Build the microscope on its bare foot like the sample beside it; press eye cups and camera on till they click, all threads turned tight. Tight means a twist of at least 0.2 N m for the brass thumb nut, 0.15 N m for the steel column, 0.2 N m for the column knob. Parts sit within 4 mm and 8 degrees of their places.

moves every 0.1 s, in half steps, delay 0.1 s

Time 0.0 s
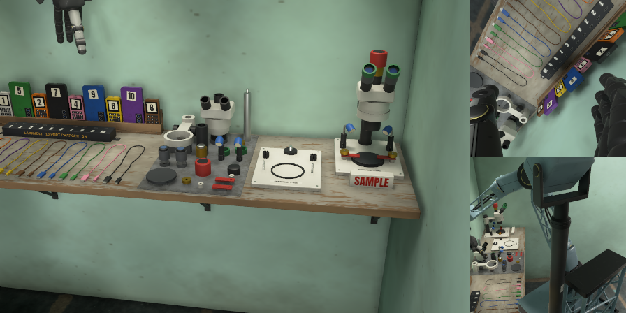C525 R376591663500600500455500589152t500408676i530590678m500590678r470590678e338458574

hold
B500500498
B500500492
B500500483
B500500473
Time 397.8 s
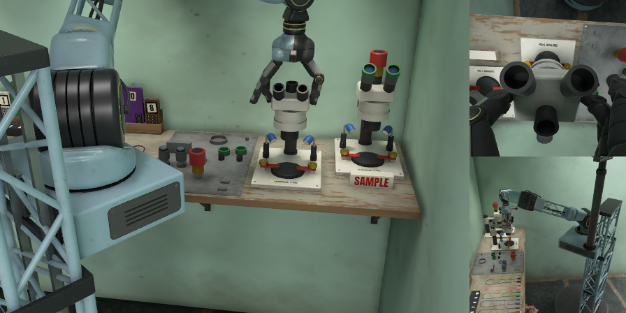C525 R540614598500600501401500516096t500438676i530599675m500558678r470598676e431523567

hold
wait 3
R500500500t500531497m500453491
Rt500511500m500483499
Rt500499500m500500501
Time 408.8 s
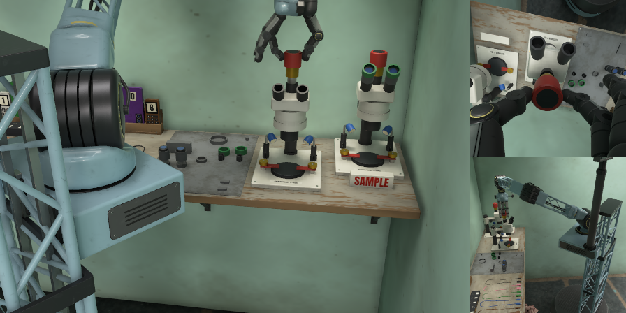C525 R541586604499600501400499503041t500466675i530594676m500530678r470596676e433512562

R500510500
R500510500
R500510500
R500510500
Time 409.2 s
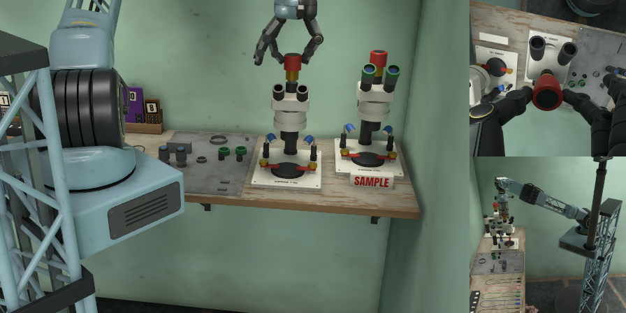C525 R541588604499600501400499503041t500466675i530594676m500530678r470596676e433513562

R500510500
R501510498
hold
hold
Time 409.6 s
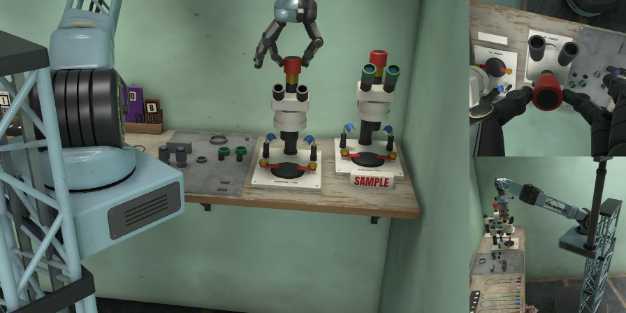C525 R541590604499600501400499503041t500466675i530594676m500530677r470596676e433514563

hold
R498500499t500511497m500483495
Rt500501500m500499500
Rt500499500m500501500
R500500500
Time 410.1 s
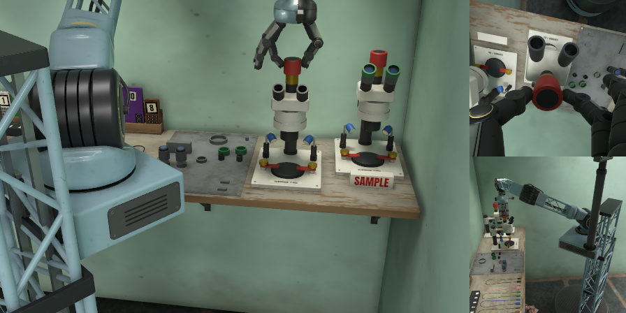C525 R541590604499600501400499503045t500464676i530594676m500532678r470596676e433514563

Rt500499500
Rt500499500i500502499m500501500r500502499
Rt500495500i500506498m500506500r500505497
Rt500494500i500517491m500507500r500516491
Rt500495500i500520489m500505500r500517490
Rt500499500i500519488r500516490
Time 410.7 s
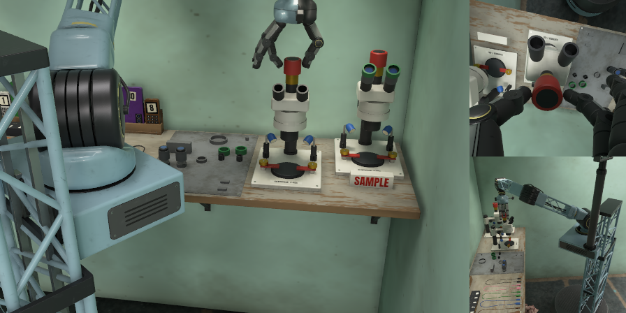C525 R540590604499600501400499503053t500460676i530601673m500537678r470602673e433514563

Ri500514490r500513491
Ri500508493r500510492
R500490500i500505495r500507494
R500474500i500503497
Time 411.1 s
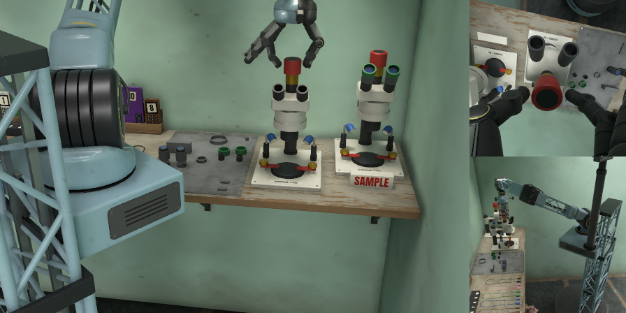C525 R540590604499600501400499503057t500459676i530622660m500539678r470621660e433514563

R497452503500496500500i500503497
R491434507500492500500i500503497
R477444523500478500500i500503497
R454480543500462500500i500503497
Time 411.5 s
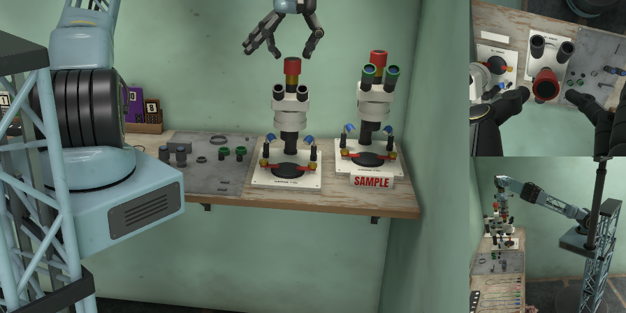C525 R540582605499600501400499501057t500459676i530619662m500539678r470624657e433510561

R436530564500446500500i500503497
R427564571500440500500i500503497
R426586569501438498500i500503497e461532513
R429596566501442498500i500505496e462538516
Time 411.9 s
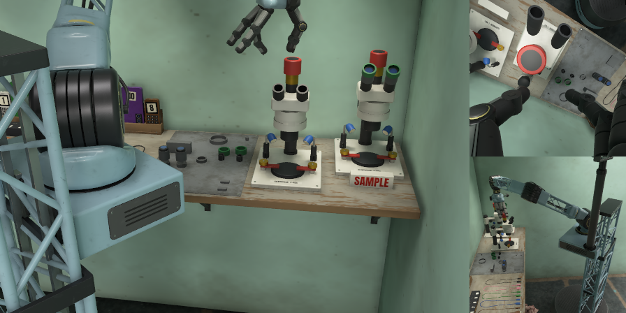C525 R527587618499600500407499463057t500459676i530616664m500539678r470624657e426512561

R432602562500446500500e468544518
R441606557502452501500i500505496
R450614548502458501500i500505496
R457620542503464499500i500504496
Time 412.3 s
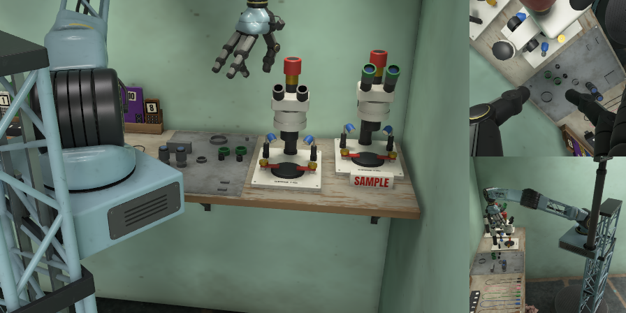C525 R515605629500600499424499435057t500459676i530620661m500539678r470624657e422518564

R463626536503470499500
R470628529503474499500i500504496
R477630521502480501500i500503497
R484632515502486501500
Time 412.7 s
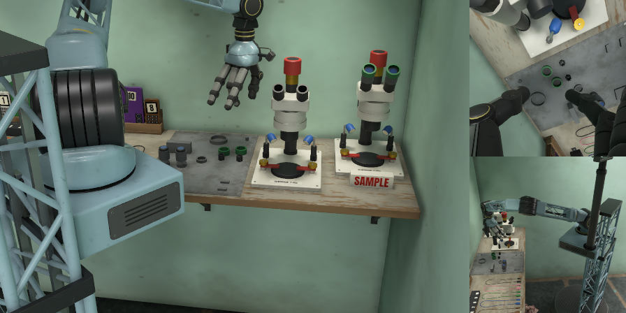C525 R507633637500600500443500418057t500459676i530621660m500539678r470624657e420533569

R490626509500492500500
R494612504i500503497e502570518
R497588501503498499500
R500560500i500503497
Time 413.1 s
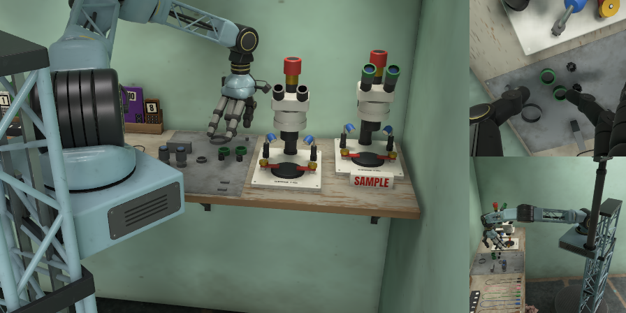C525 R505655639500600499447499415057t500459676i530620661m500539678r470624657e421544572

R500530500i500503497
R501512498i500503497
Ri500507494
hold
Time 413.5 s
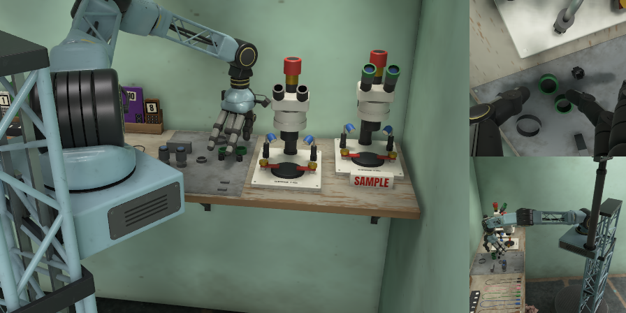C525 R505664639500600501448501415057t500459676i530618663m500539678r470624657e421549573

Ri500508493
R500502500t500501500i500503497m500499500
R501512496497500501500m500499500
R503524492t500505500i500499501m500492499r500499501
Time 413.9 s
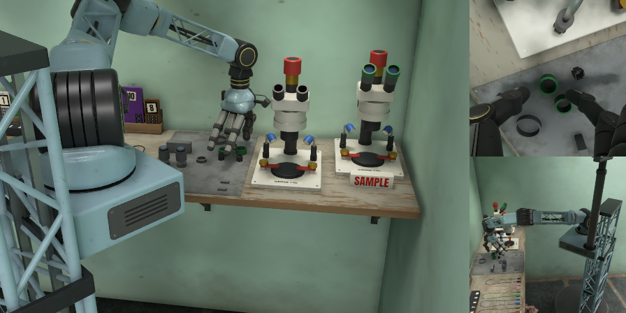C525 R505664639500600501447501415056t500459676i530625657m500539678r470624657e421549573

R503532492t500501500i500500499m500499500r500501500
R501530496m500499500
R501518498t500509499i500497502m500488498r500497503
Rt500501500i500503498m500499500r500499500
